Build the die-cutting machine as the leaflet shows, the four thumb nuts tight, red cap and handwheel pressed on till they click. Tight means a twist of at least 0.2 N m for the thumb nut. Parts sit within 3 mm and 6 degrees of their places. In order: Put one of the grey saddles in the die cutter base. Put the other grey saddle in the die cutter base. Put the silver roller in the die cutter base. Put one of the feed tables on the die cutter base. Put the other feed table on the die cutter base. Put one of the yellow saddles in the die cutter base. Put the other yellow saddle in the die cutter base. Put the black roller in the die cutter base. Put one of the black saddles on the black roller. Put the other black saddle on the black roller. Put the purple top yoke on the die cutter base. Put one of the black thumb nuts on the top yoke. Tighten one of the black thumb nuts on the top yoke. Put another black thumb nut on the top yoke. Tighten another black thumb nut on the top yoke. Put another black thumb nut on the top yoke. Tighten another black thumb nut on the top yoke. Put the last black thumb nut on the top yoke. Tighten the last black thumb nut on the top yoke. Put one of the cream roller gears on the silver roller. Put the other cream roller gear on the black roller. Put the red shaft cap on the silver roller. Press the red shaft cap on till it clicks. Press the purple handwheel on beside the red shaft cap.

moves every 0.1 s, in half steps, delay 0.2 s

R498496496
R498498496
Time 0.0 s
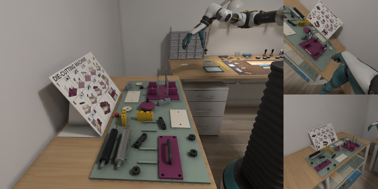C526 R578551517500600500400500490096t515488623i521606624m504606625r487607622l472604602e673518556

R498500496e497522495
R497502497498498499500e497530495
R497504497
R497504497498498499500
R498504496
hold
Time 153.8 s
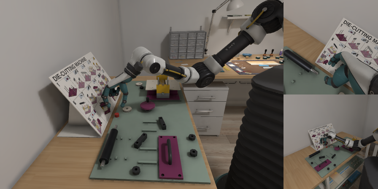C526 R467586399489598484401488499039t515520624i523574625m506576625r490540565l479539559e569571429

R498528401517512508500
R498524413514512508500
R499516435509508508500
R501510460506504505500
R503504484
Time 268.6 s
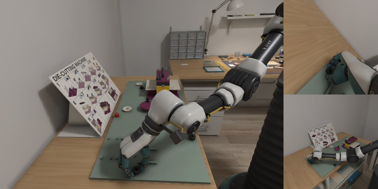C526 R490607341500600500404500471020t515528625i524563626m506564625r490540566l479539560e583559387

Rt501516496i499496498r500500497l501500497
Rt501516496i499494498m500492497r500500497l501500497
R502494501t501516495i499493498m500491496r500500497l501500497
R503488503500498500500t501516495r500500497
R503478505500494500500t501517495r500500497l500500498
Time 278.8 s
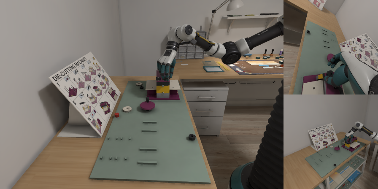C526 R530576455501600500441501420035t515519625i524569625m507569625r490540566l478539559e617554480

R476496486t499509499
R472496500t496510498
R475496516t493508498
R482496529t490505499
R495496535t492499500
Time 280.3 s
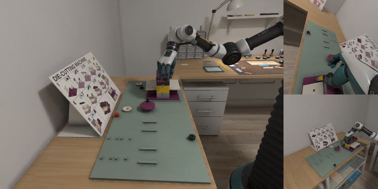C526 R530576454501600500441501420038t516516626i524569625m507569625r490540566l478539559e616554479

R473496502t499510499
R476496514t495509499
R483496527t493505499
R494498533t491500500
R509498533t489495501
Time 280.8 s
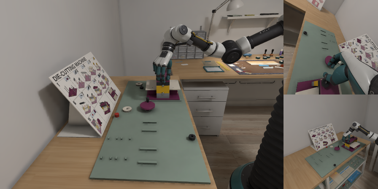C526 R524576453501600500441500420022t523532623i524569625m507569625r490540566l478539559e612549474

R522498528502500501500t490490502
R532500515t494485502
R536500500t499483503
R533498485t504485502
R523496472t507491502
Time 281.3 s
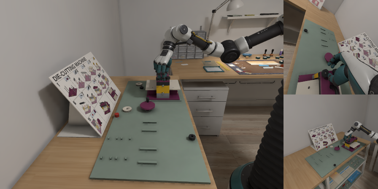C526 R528577459500600501440501420028t506526623i524569625m507569625r490540566l478539559e616552481

R508496468t507497501
R494498472t506502501
R482498481t504505500
R476496488t502508500
R473496502t499511499
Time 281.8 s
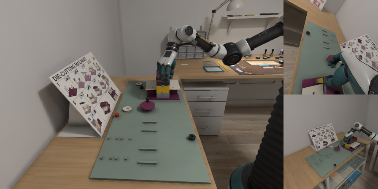C526 R529577452501600500440501420041t518513625i524569625m507569625r490540566l478539559e616554477

R475496516t494513499
R482496526t492512498
R490498535
R507500536t487499500
R522500530t488493501
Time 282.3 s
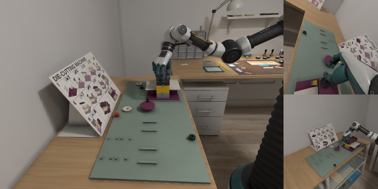C526 R523576454500600500440500420020t522534622i524569625m507569625r490540566l478539559e612549474

R533500516t490488502
R537498502t496485503
R533498485t502485503
R523498475t506490502
R509498469t510495502
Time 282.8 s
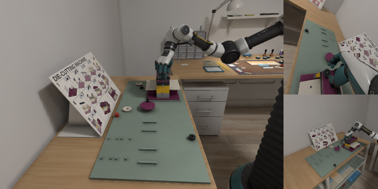C526 R529577458500600501440500420031t504523623i524569625m507569625r490540566l478539559e617553482

R497498469t511501501
R486498476t510506501
R477498487t507511500
R473496502t502514499
R474496513t496515498
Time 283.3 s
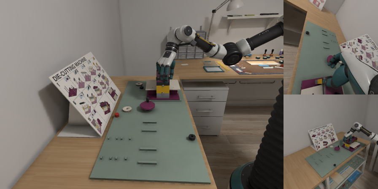C526 R528577452501600500440501420041t521513626i524569625m507569625r490540566l478539559e615553475

R480496525t494513498
R490496535
R507496536t490500500
R523498529t488494501
R533498516t489488503
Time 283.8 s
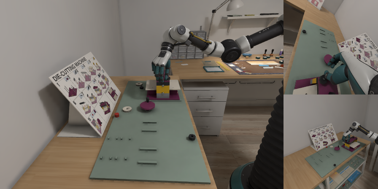C526 R523577456500600500440500420016t521538621i524569625m507569625r490540566l478539559e612549476

R538498507t493482504
R533500506t499478505
R527502511t503476505
R518506509t507479504
Rt509490502
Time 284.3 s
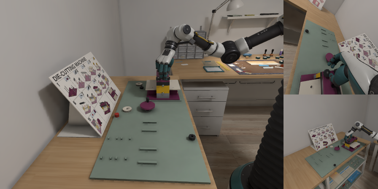C526 R530576459500600501441500420029t506525623i524569625m507569625r490540566l478539559e617553483

Rt507504500
Rt504508500
Rt501508499
hold
Rt500502500
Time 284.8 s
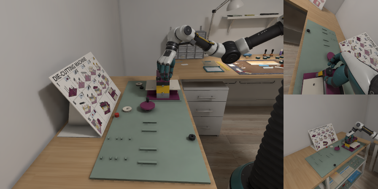C526 R530577460500600500441500420032t515522625i524569625m507569625r490540566l478539559e618553484

hold
R503496497
R502496481
R503498467
R499498463
R494498467
R484498475t501507499
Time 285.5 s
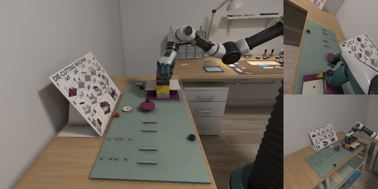C526 R530577456500600501440501420034t514520625i524569625m507569625r490540566l478539559e617554480

R474498484t499509498
R464498497t497510498
R461496510t494508498
R473496530t491504499
R494496539t496499501
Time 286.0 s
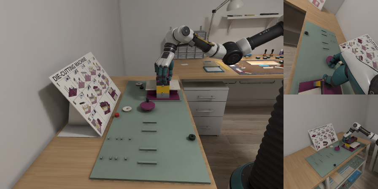C526 R524577452501600500440501420026t519528623i524569625m507569625r490540566l478539559e612550472

R517494539t500496501
R533494529
R544496512
R544496499t501499500
R531496494
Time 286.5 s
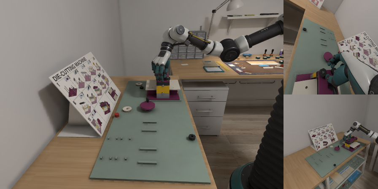C526 R525577460500600500440500420029t514525624i524569625m507570625r490540566l478539559e615551481

hold
hold
hold
hold
hold
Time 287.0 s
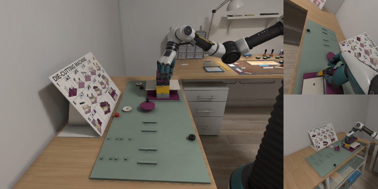C526 R530577460500600500440500420029t515525624i524569625m507569625r490540566l478539559e618553484

R503494500500496500500t500504500i500496500m500495500
R503496500500492500500
Ri500495500m500495500
Rt500503500i500495500m500495500
Rt500498500i500495500m499500500
Rt500499500i500499500m500499500
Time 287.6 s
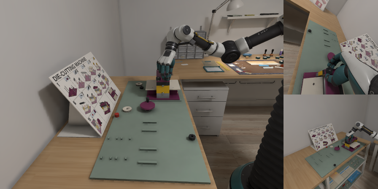C526 R530577460500600500443501418021t515528624i524564625m507564625r490540566l478539559e617553484

Rt501514496i499495498m500493497r500500499l501500499
R503496500500506500500t502525492i498489496m500487495r500500497l501500497
R503496500500536500500t502522493m499489495
R504496498502570501500t502524492i498488496m499487495r500500497l501500497
R504496498502588501500r500500497
R503496500500592500500t503527489i497487495m499486493l500500498
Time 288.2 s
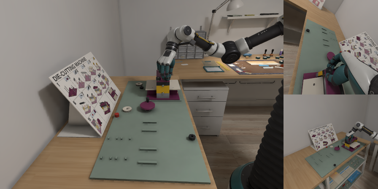C526 R530577460501600500430501429016t515530624i524562625m506562625r490540563l479540557e621557485

R501496498500594500500t505530487i497485494m499484492r500500497l500500498
R501496498500588500500t505533485i497483493m500482491l500500498
R503494500502556501500t504529487i498485494m500484492r500501497l500501498
R503494500502520501500t505533485i497483493m499482491l500501498
Rt507533485
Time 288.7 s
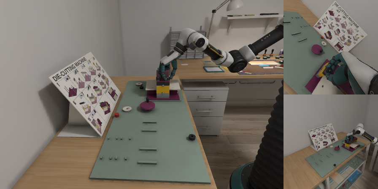C526 R530577460500600499400500501016t513531624i524561625m507563625r490540559l479540553e624566474

Rr500501499l500501499
Rl500501499
hold
Rm501483492r499501499
hold
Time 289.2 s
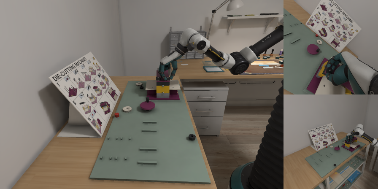C526 R530577460500600500400500504015t514531624i524561625m504562625r490541557l478542551e624566473

hold
R503496500500546500500
R503496500500582500500
R503494497500564500500
R504494498503526500500
hold
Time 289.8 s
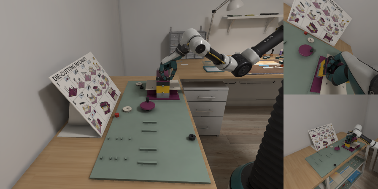C526 R530577460500600499409501541015t514531624i524561625m505562625r490542556l478542551e623566463

R504494501500500500500
hold
hold
hold
R503496500500546500500
R503496500500582500500
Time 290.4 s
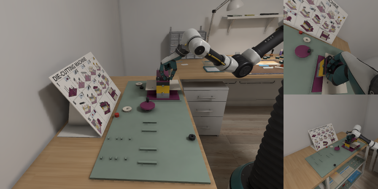C526 R530577460500600500410500543015t514531624i524561625m505562625r490542556l478542551e623566462

R504494498503564500500
hold
R506494502500504500500
hold
hold
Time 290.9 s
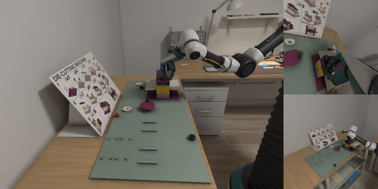C526 R530578459500600500433500575015t511532623i524561625m505563625r490542556l478542551e619563452

Rt510533485m500482491r500501500
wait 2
R504496501500546500500
R504496501500582500500t511533484m499481490
R504494501501564498500
R506494499501526498500
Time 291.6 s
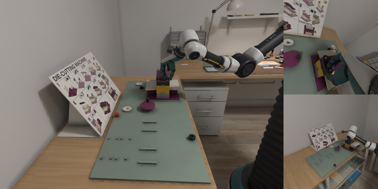C526 R530578460500600500450500587015t511532623i524561625m506563625r490543556l478542551e616558447

hold
Rt514533484
hold
hold
hold
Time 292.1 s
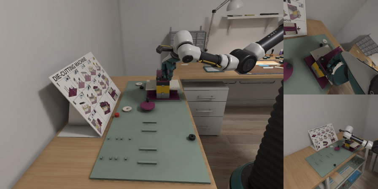C526 R530578460500600500468500595015t510532623i524561625m506563625r490543556l478542551e614555445

R506494502498524499500t515533485i496482493
R507494501498542499500
R506494499500534500500t516534484
hold
hold
hold
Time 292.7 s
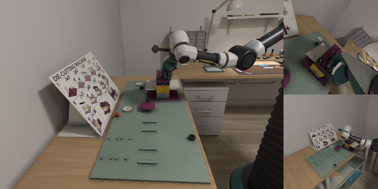C526 R530577460500600500487500599015t510531623i524561625m506562625r490543556l478542551e611550443

Rt517534483
hold
hold
R506494499500514500500
R506494499500524500500
R504494498498520499500t518534483i497481492m499482491
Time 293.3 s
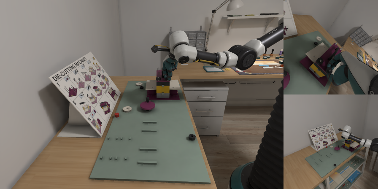C526 R530578460500600500488500599015t511531623i524561625m506562625r490543556l478542551e611549442

hold
hold
R503494500
Ri495479491m502486493
hold
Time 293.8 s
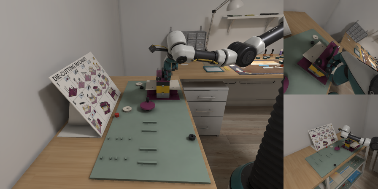C526 R530577460501600500498500600013t513532623i525562625m504559624r490543556l478542551e609546442

hold
hold
Ri494478490m499488494
hold
R496494499500502503500
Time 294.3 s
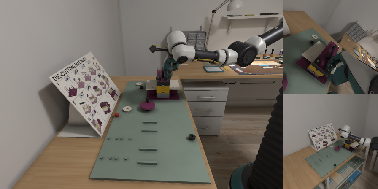C526 R531578460501600500499500600014t515531623i527562625m506558624r490543556l478542551e609546442

R496494499500512503500
R496494499500520503500i493477490
R497494500499516502500
R497494500499508502500
Rt516534483i490477489
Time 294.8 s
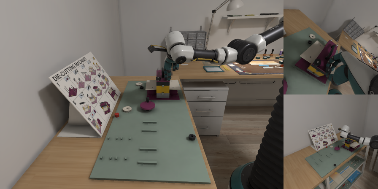C526 R531578460501600500508500600012t514532623i530560625m506558624r490543556l478542551e608542441

hold
hold
Ri498477490m500492495
Ri502479492m500493496
hold
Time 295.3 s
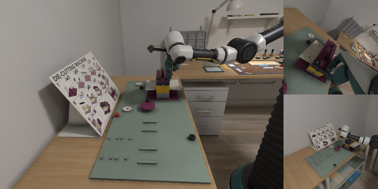C526 R531578460501600500509500600013t515532623i519564625m505555623r490543556l478542551e608542441

Rt513534483i498476490m500496499
hold
Rt510526490i497481493m500499500
Rt504509497i499493498
Rt500499500i501501500m500501499
Rt501497500i501503500m500503500
Rt502496500i501505500m500505500
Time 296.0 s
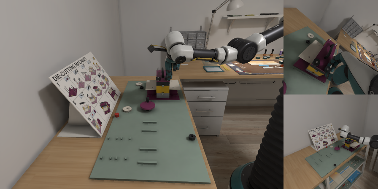C526 R532577460501600500510500600013t516531624i523564626m506554622r490543556l478542551e607542441

Rt502494500i500507500m501512502r500499502l500498504
Rt501495500i500503500m501514503r500498506l500499503
Rt499498501i500499500m501514503r500498506l501498506
R504496498499494502500i500498500m501506502r500500502l501499504
R504496498499468502500m500500501r500500502l501499504
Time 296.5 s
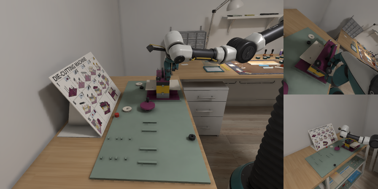C526 R530577460501600500510500600031t517523624i524571626m506568624r490541560l478540554e607541441

R504496498500440500500t499501500m500497500r500499503
R506498499500422500500l500500502
R503496500500414500500r500500502
R503496500500410500500
R503496500500408500500r500500501
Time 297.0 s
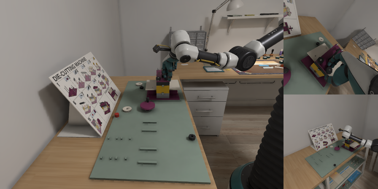C526 R530577460500600499465501594031t515524625i524569626m506570625r490540565l479539559e615557447

R503498500500408500500r500500501
R501496498499410502500
R501496498499432502500
R503496500499468502500
R504496498
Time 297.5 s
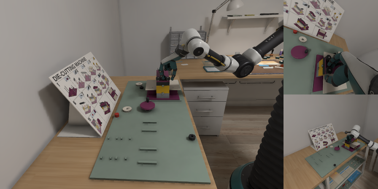C526 R530577460501600500408500539030t515524625i524569626m506569625r490540566l478539560e623566464

R503496497500500500500
hold
hold
R503496500
hold
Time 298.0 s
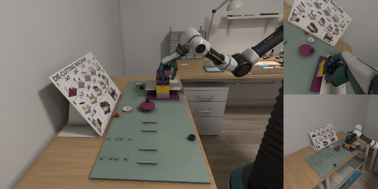C526 R530577460500600500405500531030t515524625i524569626m506569625r490540566l478539560e623566465

Rt500506500i500494500m500495500
hold
Rt500506500i500494500m500495500
Rt500505500i500496500m500499500
Rt500507498i499495499m500496499
Rt502521492i498489496m499489495r500500497l500500498
R503496500500510500500t504533485i497482493m499483492l501500497
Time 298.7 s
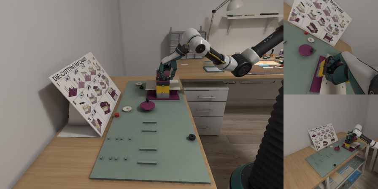C526 R530577460500600500405500532019t515530625i524564626m506565626r490540566l478539560e623566465

R503496500500548500500t504535483i497481492m499482491r500500497
R503494500500574500500t505535483r500500497l501501497
R503494500502554501500i496482493r500500497
Rt511534484m499481492r500500497l500500498
Rt514534484m499480491r500500497l500500498
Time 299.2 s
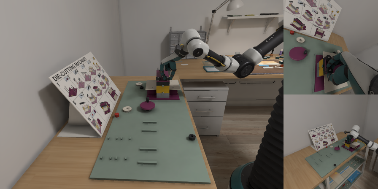C526 R530578459500600500423500563014t508533623i525560625m506564625r490540561l479540555e621564456

hold
R505494504501502498500t515535483r500501498l500501498
hold
hold
R505494504500520500500t516535483i496483493r500501499l500501499
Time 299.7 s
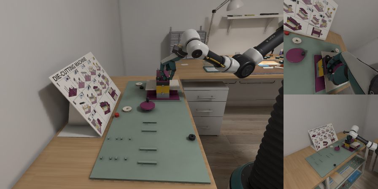C526 R530578459500600500424500564014t509533623i525560625m506564625r490541558l478541552e620564455

R505494504500534500500
R505494504500526500500
Rt516535482r499501499l500501499
hold
hold
